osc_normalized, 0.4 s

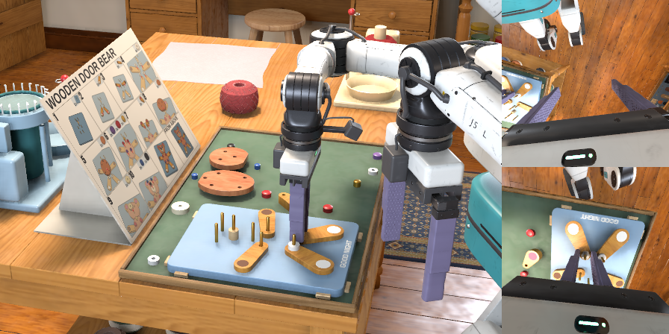R 396 -195 847, -1 0 -100, 44 90 0, 27. L 357 178 1020, 0 0 -100, 0 100 0, 128. Camera 750 1000 1601, -19 -87 -45, -98 21 1

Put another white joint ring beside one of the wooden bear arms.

[-0.001, 0.000, 0.067, 0.000, 0.000, 0.000, 0.48, 0.000, 0.000, 0.000, 0.000, 0.000, 0.000, -1.00]
